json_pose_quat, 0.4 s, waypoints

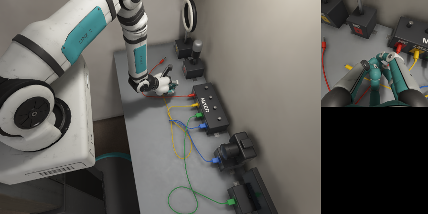R 492 326 79, 68 28 -68, -27 -76 -59, 15, tips 0 17 124, 18 -5 147, 5 6 146, 13 -17 90, 5 -7 141. Base. Camera 291 -268 936, 11 49 -87, 97 -23 0
{"arm": {"position": [0.492, 0.326, 0.079], "rotation": [0.247, -0.882, 0.244, -0.318], "gripper": 0.015, "thumb": [0.000, 0.017, 0.124], "index": [0.018, -0.005, 0.147], "middle": [0.005, 0.006, 0.146], "ring": [0.013, -0.017, 0.090], "little": [0.005, -0.007, 0.141]}, "base": [0.000, 0.000, 0.000]}

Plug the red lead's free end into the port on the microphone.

{"arm": {"position": [0.443, 0.384, 0.064], "rotation": [0.300, -0.909, 0.094, -0.273], "thumb": [0.000, 0.019, 0.120], "index": [0.017, -0.005, 0.147], "middle": [0.004, 0.005, 0.146], "ring": [0.013, -0.017, 0.093], "little": [0.008, -0.005, 0.139]}}
